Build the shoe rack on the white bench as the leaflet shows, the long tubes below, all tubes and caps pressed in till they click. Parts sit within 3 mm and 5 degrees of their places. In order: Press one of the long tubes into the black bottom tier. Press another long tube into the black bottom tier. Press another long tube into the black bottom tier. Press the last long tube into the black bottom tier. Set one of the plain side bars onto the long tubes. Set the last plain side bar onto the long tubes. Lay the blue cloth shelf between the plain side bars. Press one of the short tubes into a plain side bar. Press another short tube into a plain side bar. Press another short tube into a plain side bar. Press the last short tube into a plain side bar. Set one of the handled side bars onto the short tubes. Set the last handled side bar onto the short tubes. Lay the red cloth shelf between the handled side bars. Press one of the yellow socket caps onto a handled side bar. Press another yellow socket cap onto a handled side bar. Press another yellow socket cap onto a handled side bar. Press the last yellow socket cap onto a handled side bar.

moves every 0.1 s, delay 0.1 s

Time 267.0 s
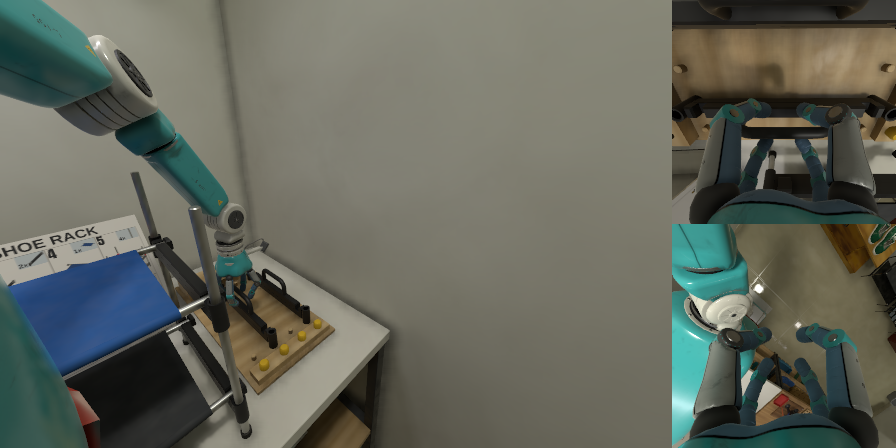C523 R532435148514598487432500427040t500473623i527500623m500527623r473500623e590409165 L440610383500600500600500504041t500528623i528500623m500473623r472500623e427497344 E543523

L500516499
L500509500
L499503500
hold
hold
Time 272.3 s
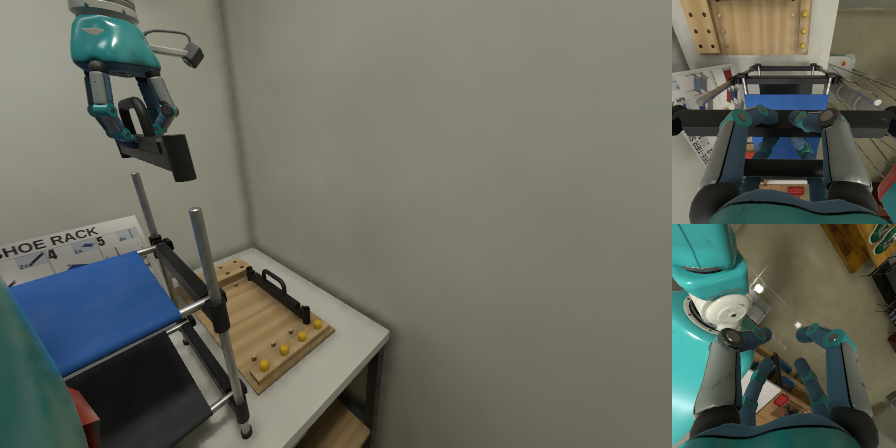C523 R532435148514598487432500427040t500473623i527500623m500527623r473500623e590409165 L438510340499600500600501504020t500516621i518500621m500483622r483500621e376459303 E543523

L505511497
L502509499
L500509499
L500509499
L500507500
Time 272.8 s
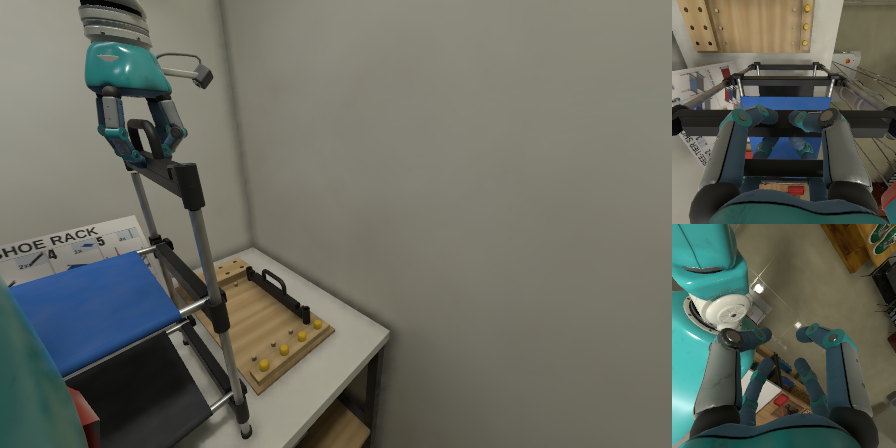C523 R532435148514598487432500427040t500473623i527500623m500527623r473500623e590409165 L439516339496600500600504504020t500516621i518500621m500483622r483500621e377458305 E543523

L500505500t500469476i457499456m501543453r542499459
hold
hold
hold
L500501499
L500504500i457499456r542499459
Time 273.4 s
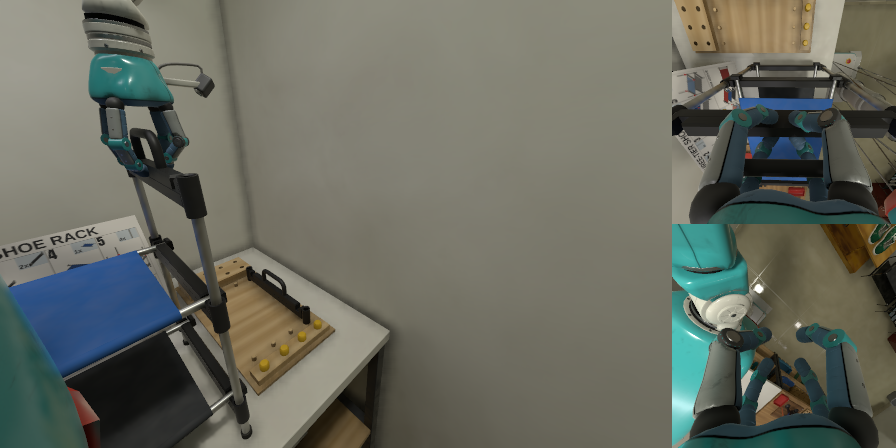C523 R532435148514598487432500427040t500473623i527500623m500527623r473500623e590409165 L439518340496600500600504504020t500516621i518500621m500483622r483500621e378458305 E543523

L500505500t500470477i457499457m501543454r542499460
L500505500i457499457m501543454r542499460
L500505499i457499457m501543454r542499460e500503501
L500504499i458499457m501543454r541499460
L500502500i458499457m501542454r541499460
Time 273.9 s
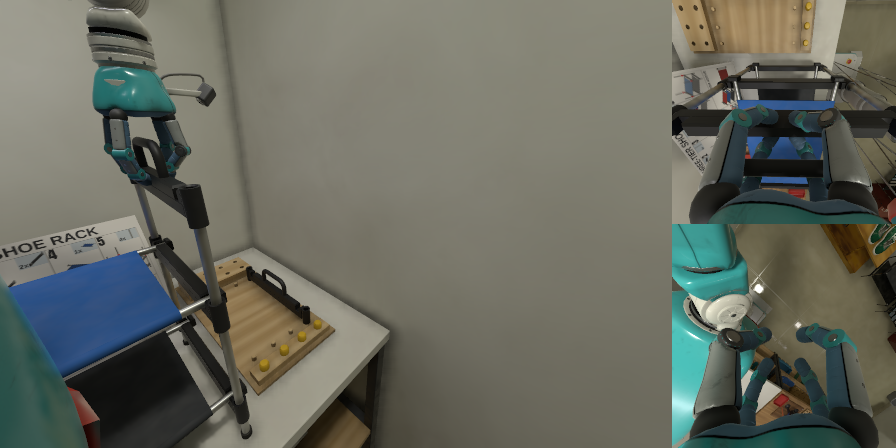C523 R532435148514598487432500427040t500473623i527500623m500527623r473500623e590409165 L439521340496600500600504504020t500516621i518500621m500483622r483500621e378458305 E543523

Li458499457m501542454r541499460
Li458499457m501542454r541499460
Li457499456m501543453r541499459
Lt500476484i463499470m501537468r535499472
L500501499t500491496i485499493m500516492r514499493
L500499499t500501500i501500500m500499500r499500500
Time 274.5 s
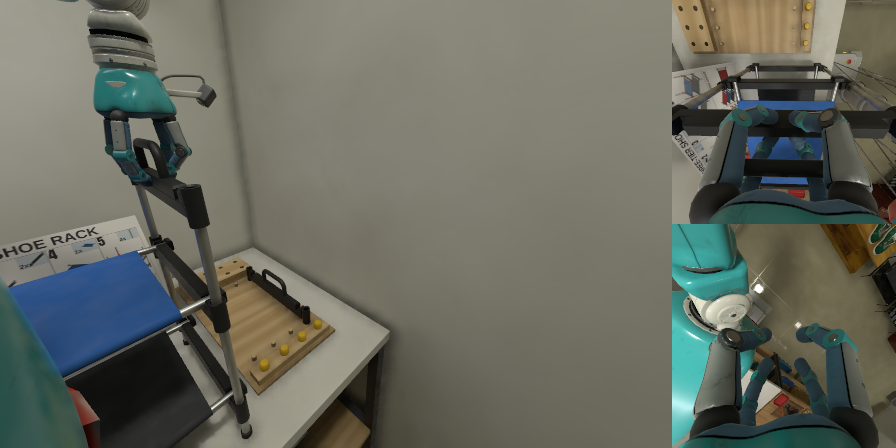C523 R532435148514598487432500427040t500473623i527500623m500527623r473500623e590409165 L439521340497600500600503504020t500516621i518500621m500483622r483500621e378458306 E543523

Lt500502500i502500500m500498500r498500500
L500498499t500502500i503500500m500497500r497500500
Lt500503500i504500500m500496500r496500500
L500498500t500507501i507500501m500493501r493500501
Lt500508501m500492500r493500501
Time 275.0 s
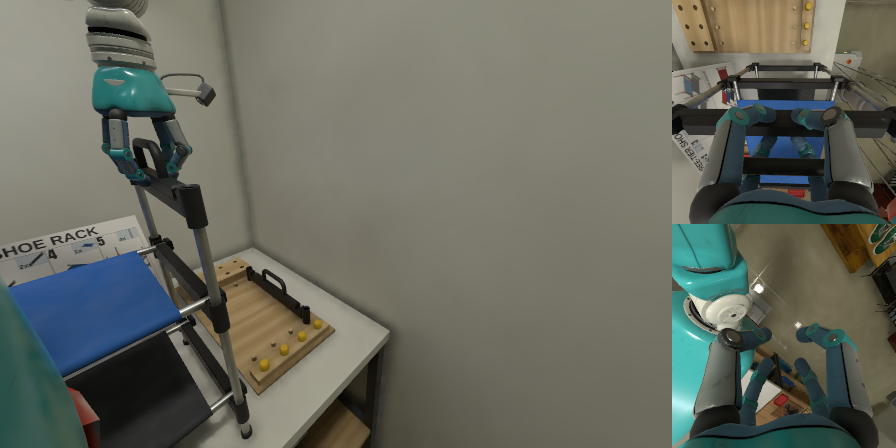C523 R532435148514598487432500427040t500473623i527500623m500527623r473500623e590409165 L439521339497600500600503504028t500521622i521500622m500479622r479500622e378458305 E543523

Lt500505501m500495500r495500501
L500498500
L500492500m500499501
L500485500
L500476500
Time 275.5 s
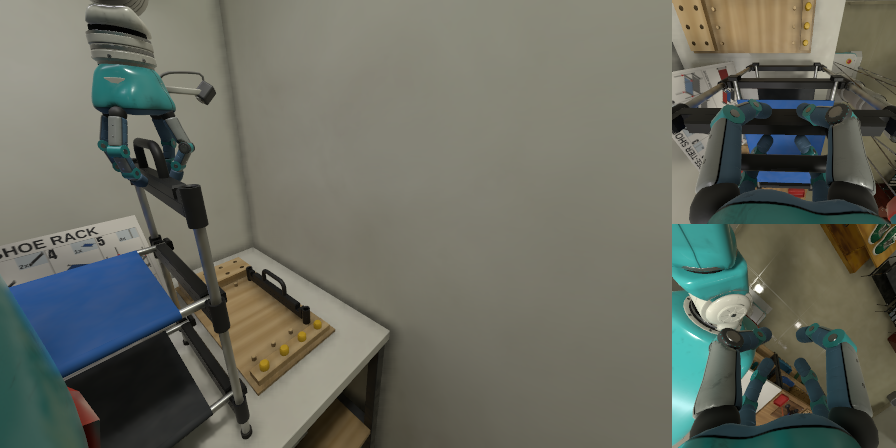C523 R532435148514598487432500427040t500473623i527500623m500527623r473500623e590409165 L439519340496600500600504504042t500527623i527500623m500472623r473500623e377458305 E543523

L500468500
L499465502
L498466506
L495474520500500499500e504502508
L492484536500500498500
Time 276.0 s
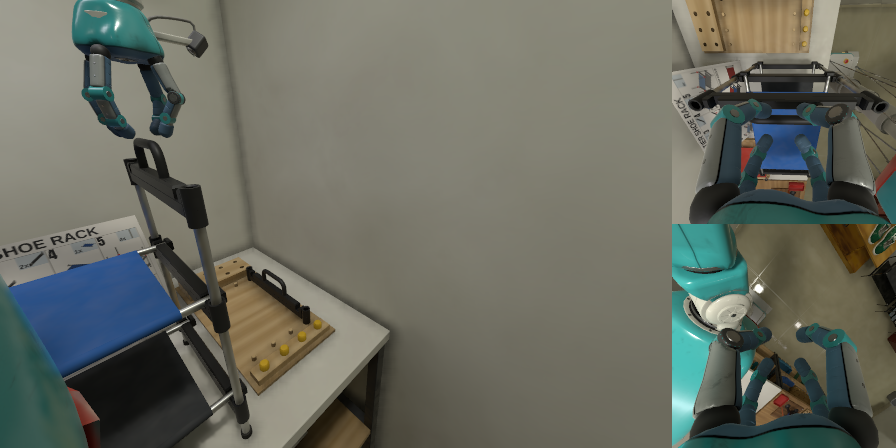C523 R532435148514598487432500427040t500473623i527500623m500527623r473500623e590409165 L439504341497600500600503504042t500527623i527500623m500472623r473500623e378458305 E543523

L489491545501500497500
L489495546501500497500
L490498539
L492499529501500499500
L496499516
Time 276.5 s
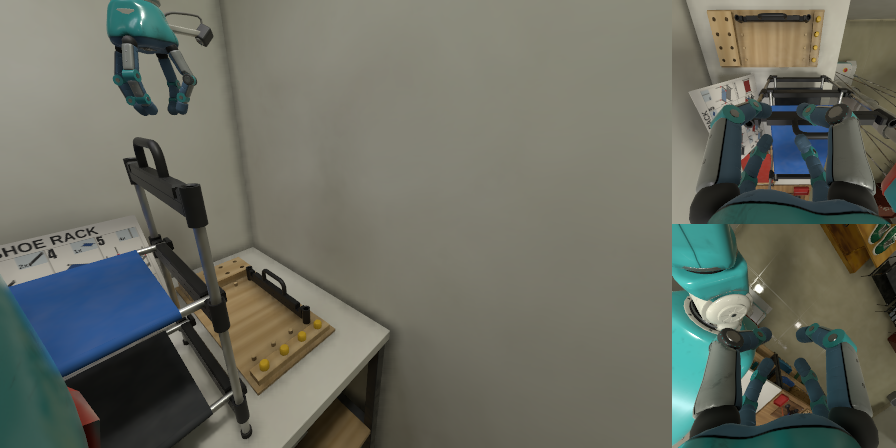C523 R532435148514598487432500427040t500473623i527500623m500527623r473500623e590409165 L433499364502600500600498504042t500527623i527500623m500472623r473500623e383455313 E543523

L498499505
hold
hold
B501500500
B509500500
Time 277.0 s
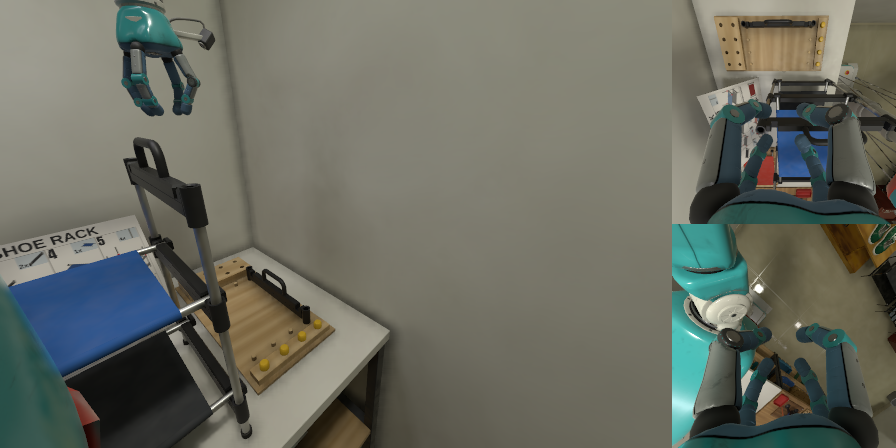C523 R532435148514598487432500427040t500473623i527500623m500527623r473500623e590409165 L433499367502600501600498504042t500527623i527500623m500472623r473500623e383455313 E543523

B522500500
B536500499
B547500499
B553500498
B553500498
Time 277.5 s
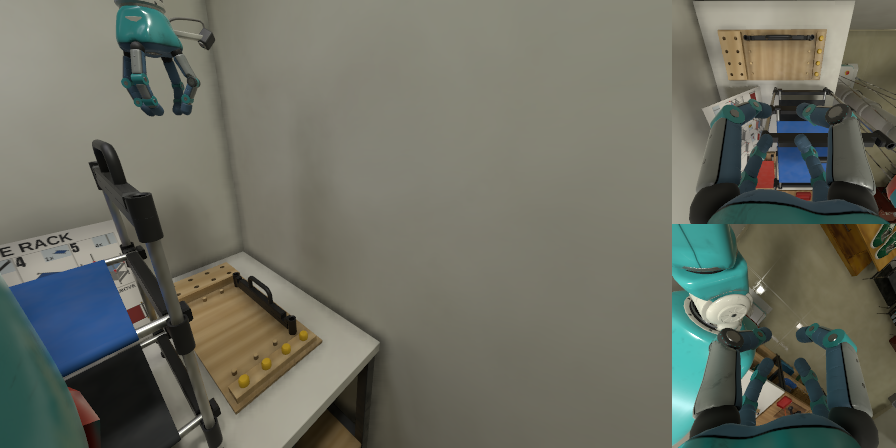C523 R532435148514598487432500427040t500473623i527500623m500527623r473500623e592409167 L433499367502600501600498504042t500527623i527500623m500472623r473500623e385455315 E543523

B548500498
B538500497
B525500498
hold
hold
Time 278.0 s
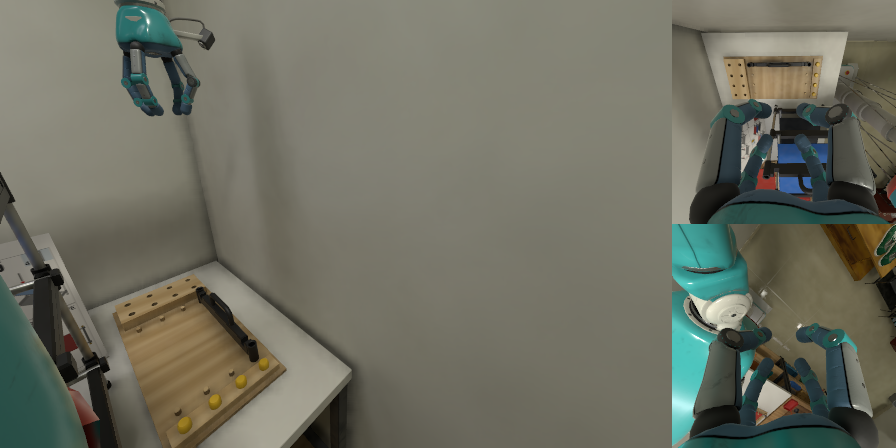C523 R532435148514598486432499427040t500473623i527500623m500527623r473500623e589409164 L432499367502600501600498504042t500527623i527500623m500472623r473500623e382455312 E543523

hold
hold
hold
hold
hold
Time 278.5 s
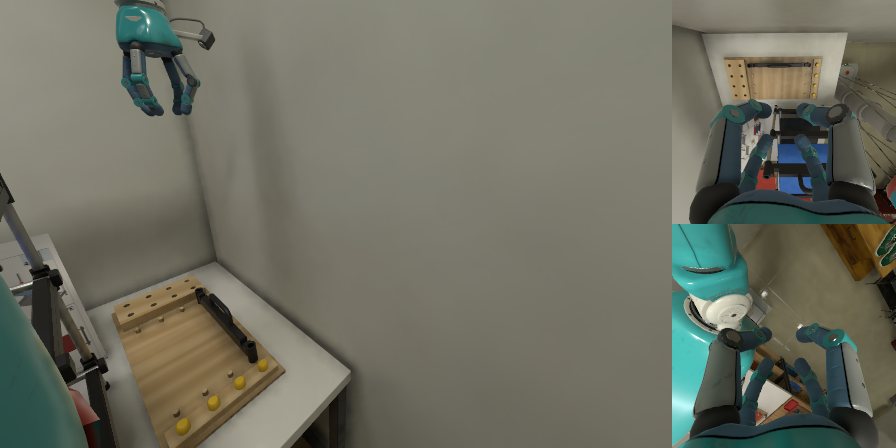C523 R532435148514598487432500427040t500473623i527500623m500527623r473500623e590409165 L433499367502600501600498504042t500527623i527500623m500472623r473500623e383455313 E543523

hold
hold
hold
L502510500
L503523499
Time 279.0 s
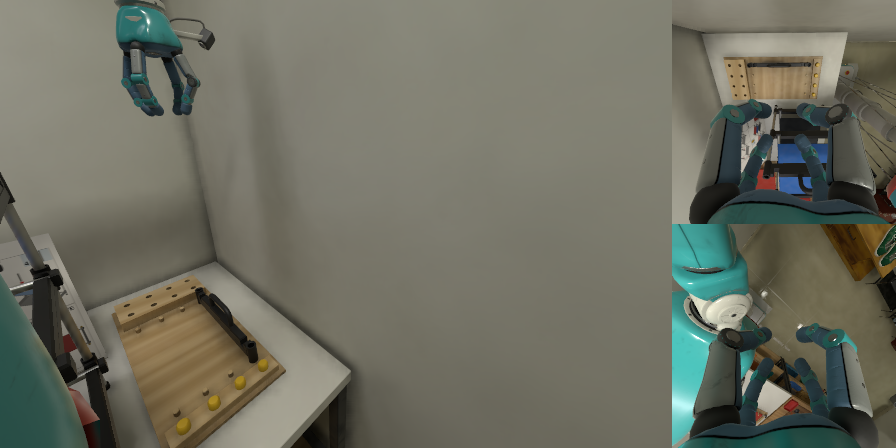C523 R532435148514598487432500427040t500473623i527500623m500527623r473500623e590409165 L433499367502600501600498504042t500527623i527500623m500472623r473500623e383455313 E543523

L503537497
L504546497
L505551498
L505552499
L504551499500500501500
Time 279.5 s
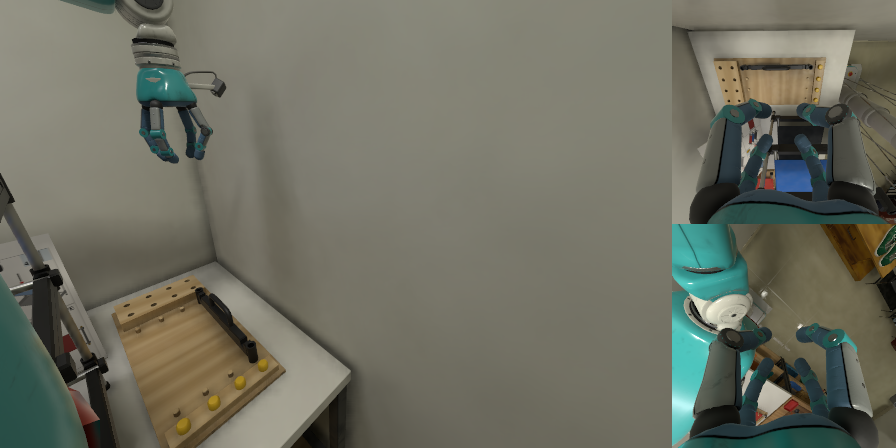C523 R532435148514598487432500427040t500473623i527500623m500527623r473500623e590409165 L435520366502600501600498504042t500527623i527500623m500472623r473500623e384455314 E543523

L503551499
L502551500500500500500
L501551501
L499551504500500500500
L497550507
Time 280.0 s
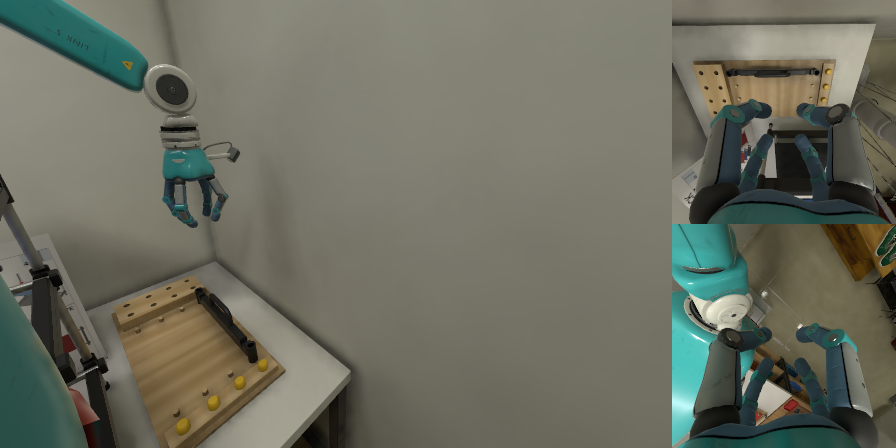C523 R532435148514598487432500427040t500473623i527500623m500527623r473500623e590409165 L436549366501600501600499504042t500527623i527500623m500472623r473500623e392456324 E543523

L494550509500500500500
L493550509
L492550510500500500500e528523523
L492549510e527527520
L493543509
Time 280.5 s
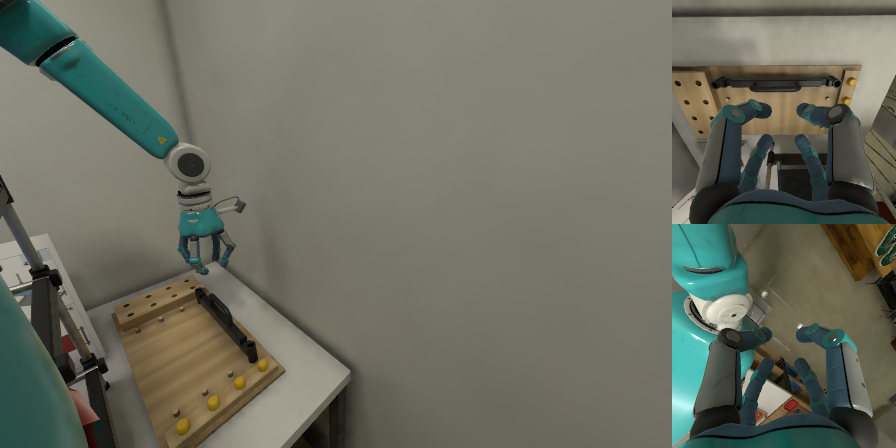C523 R532435148514598487432500427040t500473623i527500623m500527623r473500623e590409165 L433580372500600500600500505042t500527623i527500623m500472623r473500623e408470339 E543523

L495536506
L497526503500500500500
L499517501
L499508500
L500502500
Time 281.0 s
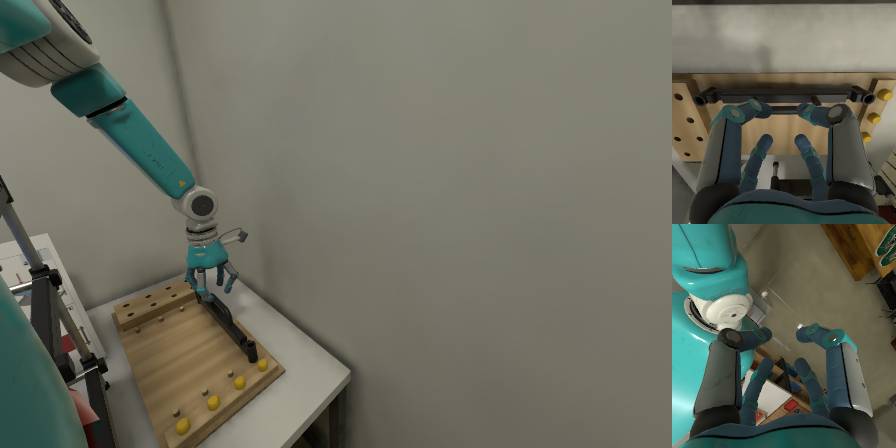C523 R532435148514598487432500427040t500473623i527500623m500527623r473500623e590409165 L431596374500600500600500505042t500527623i527500623m500472623r473500623e413480342 E543523

hold
hold
L500505499
L500513499500499501500
L499524500
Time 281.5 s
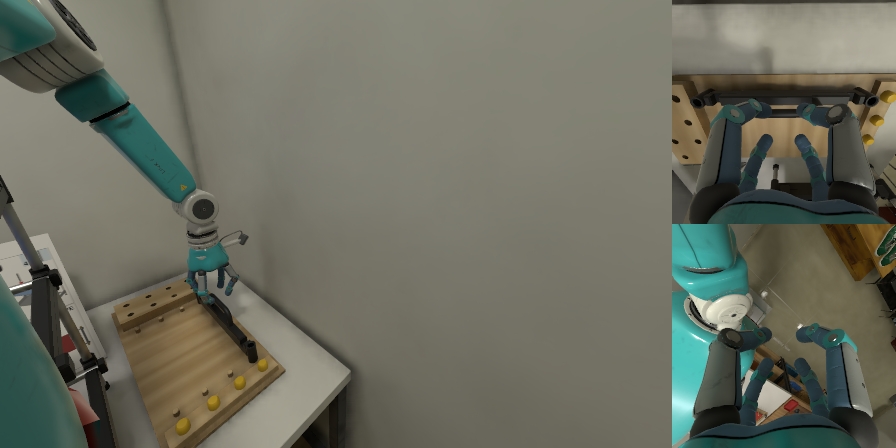C523 R532435148514598487432500427040t500473623i527500623m500527623r473500623e590409165 L431599374500600500600500505042t500527623i527500623m500472623r473500623e415483342 E543523

L499532500500500500500
L499532499
L499525499
L500516500
L500509500
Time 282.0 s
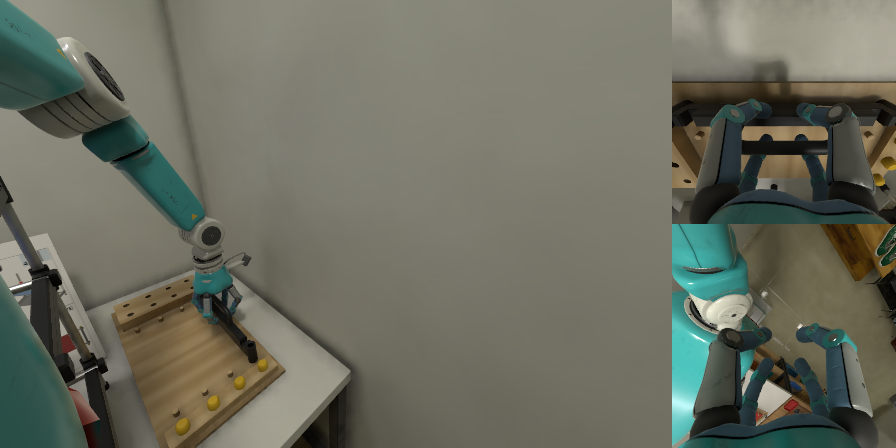C523 R532435148514598487432500427040t500473623i527500623m500527623r473500623e590409165 L431613374500600500600500505042t500527623i527500623m500472623r473500623e418496342 E543523

hold
hold
hold
hold
Lt500492500i493500500m500509499r507500500
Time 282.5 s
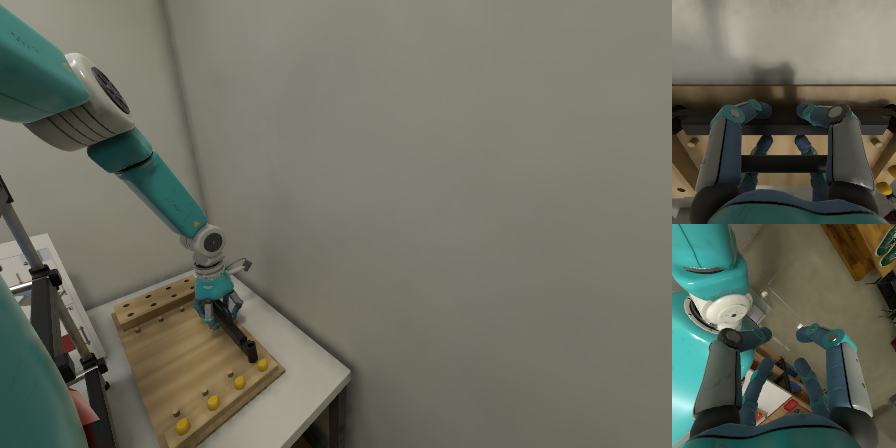C523 R532435148514598487432500427040t500473623i527500623m500527623r473500623e590409165 L431615374500600500600500505042t500527623i527500623m500472623r473500623e419499341 E543523

Lt500495499i495500499m500507498r505500499
Lt500482492i475500488m500527487r525500488
Lt500496500i496500500m500504500r504500500
Lt500501501i500500501m500500501r499500501
Lt500485492i477500487m500523487r521500488
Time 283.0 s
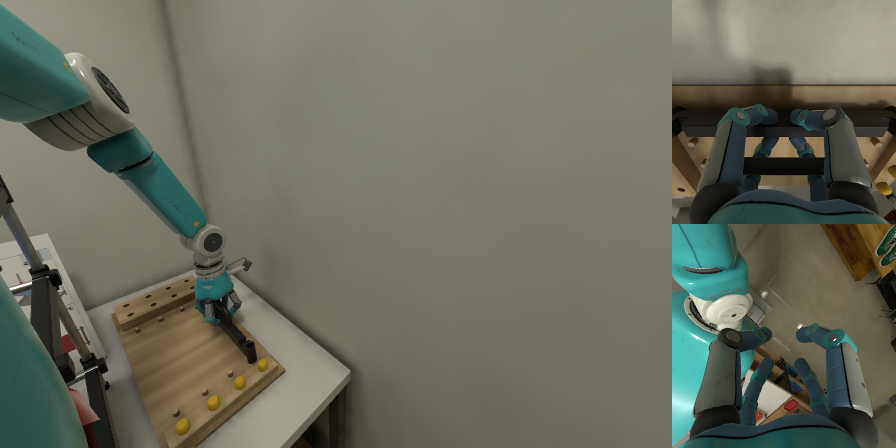C523 R532435148514598487432500427040t500473623i527500623m500527623r473500623e590409165 L431615374500600500600500505023t500519621i519500621m500482621r482500620e419499341 E543523

Lt500470477i460500465m500540464r539500466
Lt500466469i457500452m500543451r543500454
Lt500468472i457500453m500543452
Li457500454
hold
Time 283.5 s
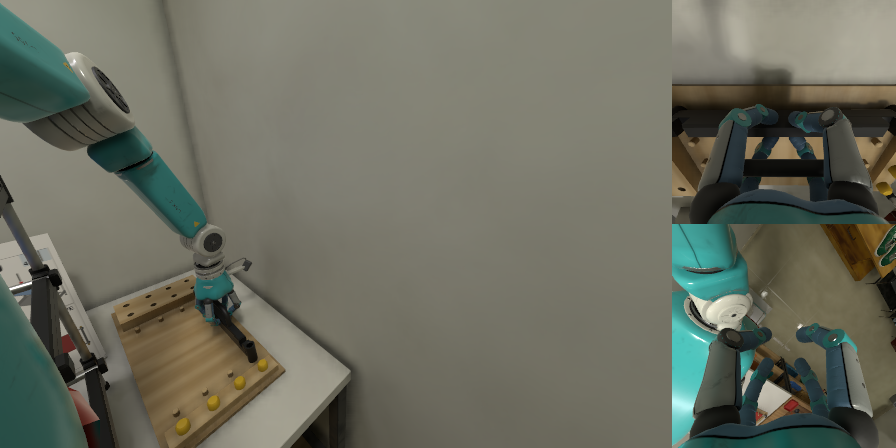C523 R532435148514598487432500427040t500473623i527500623m500527623r473500623e590409165 L431615374499600500600501505020t500516620i518500621m500483621r483500621e419498341 E543523

hold
hold
hold
L501499500
hold
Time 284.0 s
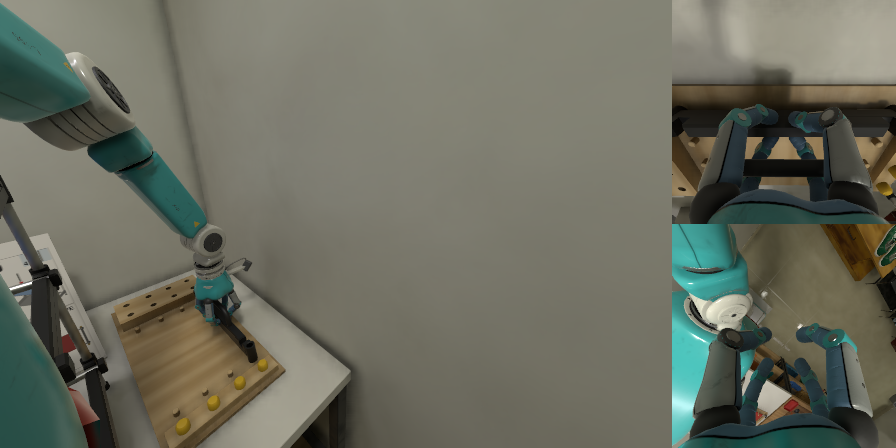C523 R532435148514598487432500427040t500473623i527500623m500527623r473500623e590409165 L431615374499600500600501505020t500516620i518500621m500483621r483500621e419498342 E543523

hold
L501492500
L501484500
L500474500
L499464499
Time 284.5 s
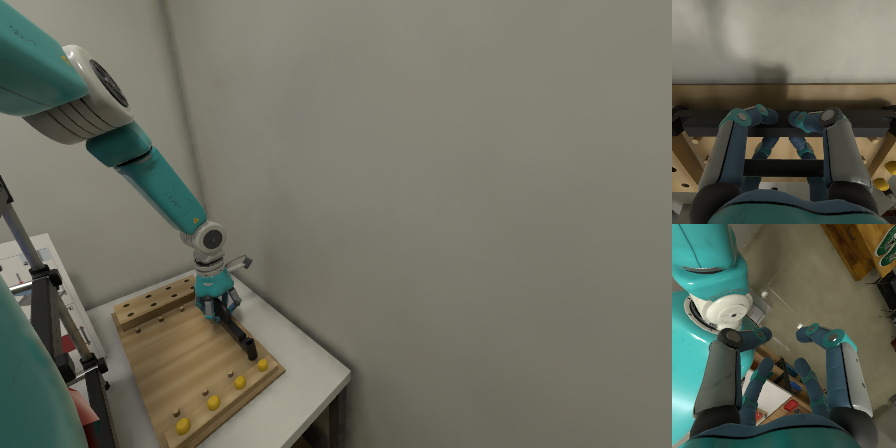C523 R532435148514598487432500427040t500473623i527500623m500527623r473500623e590409165 L431613374499600500600501505020t500516620i518500621m500483621r483500620e418496342 E543523

L499455499
L499448500
L499446500e482459492
L499447500e481461488
L499447500500500499500e478466484
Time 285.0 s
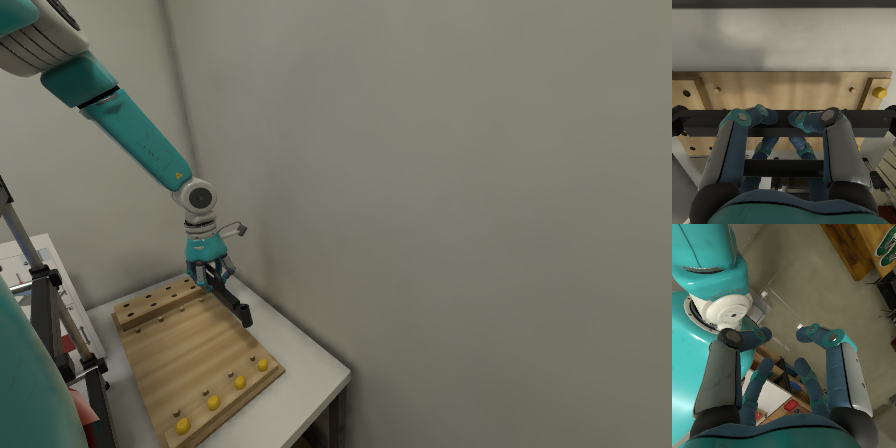C523 R532435148514598487432500427040t500473623i527500623m500527623r473500623e590409165 L431586374500600500600500505020t500516620i518500621m500483621r483500620e408470339 E543523

L499446500
L499446499
L499446500499500499500
L498447500
L498447500500500499500
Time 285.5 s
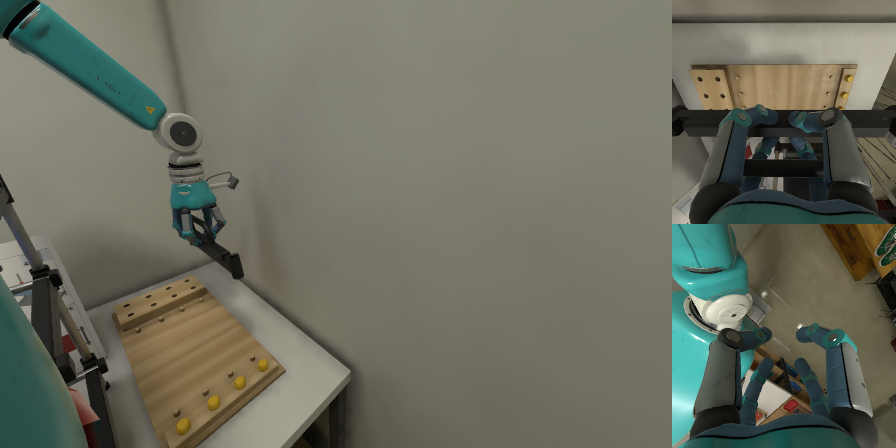C523 R532435148514598487432500427040t500473623i527500623m500527623r473500623e590409165 L431560374501600500600499505020t500516620i518500621m500483621r483500620e397459330 E543523

L498447500500500499500
L498447499499500499500
L498446499499500498500
L497447500500500498500
L497446500500500498500
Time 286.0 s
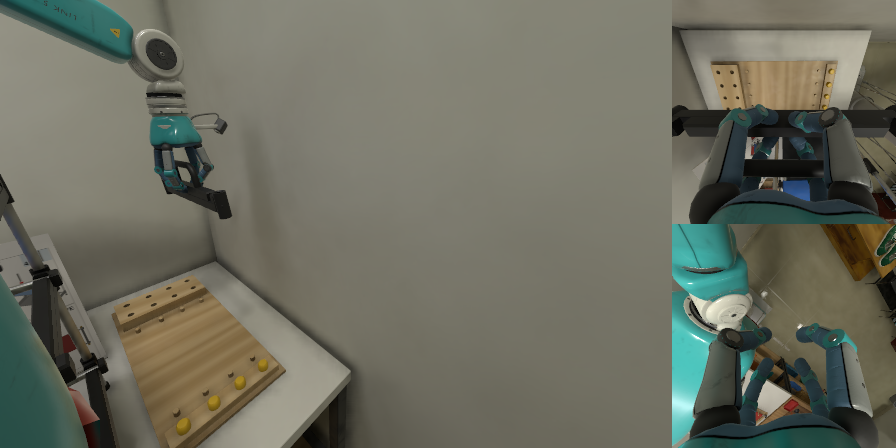C523 R532435148514598487432500427040t500473623i527500623m500527623r473500623e590409165 L429528374504600499600496505020t500516620i518500621m500483621r483500620e386454317 E543523

L497446499499500498500
L497447499499500497500e495502494
L497449499499500497500
L497455499500500498500
L497466499500500498500
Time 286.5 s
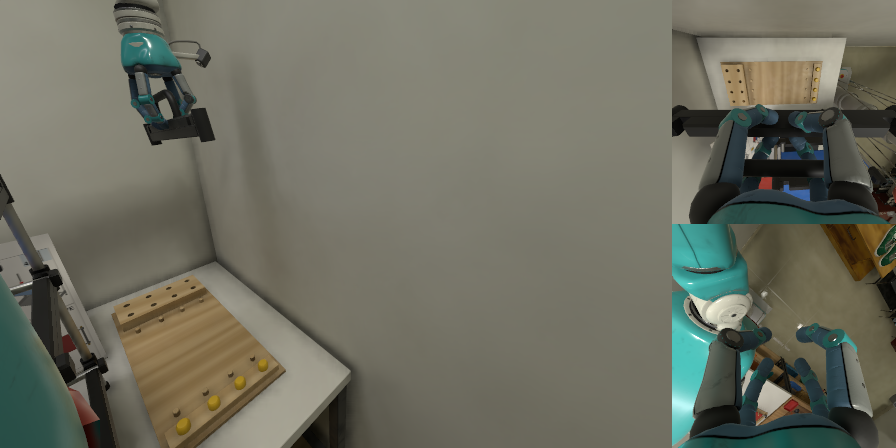C523 R532435148514598487432500427040t500473623i527500623m500527623r473500623e590409165 L428502373509600499599491505020t500516620i518500621m500483621r483500620e384454314 E543523

L499481500
L500493500
hold
hold
hold
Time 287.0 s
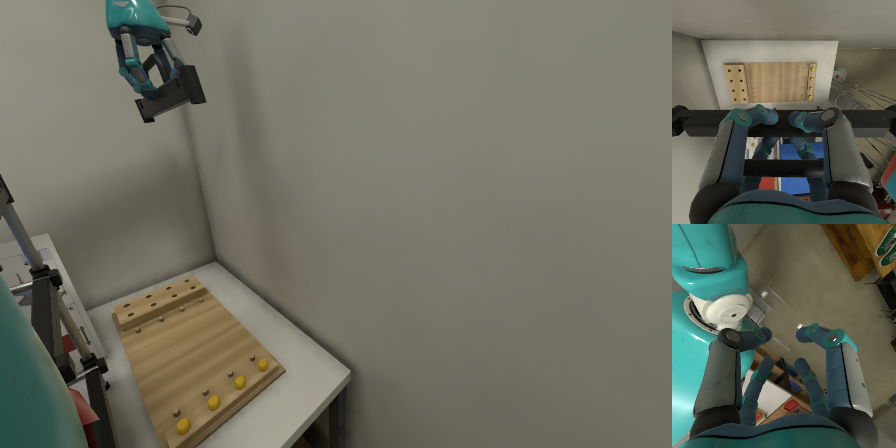C523 R532435148514598487432500427040t500473623i527500623m500527623r473500623e590409165 L427493373511599499599489504020t500516620i518500621m500483621r483500620e384454314 E543523

hold
B497500500
B491500500
B484500500
B477500499
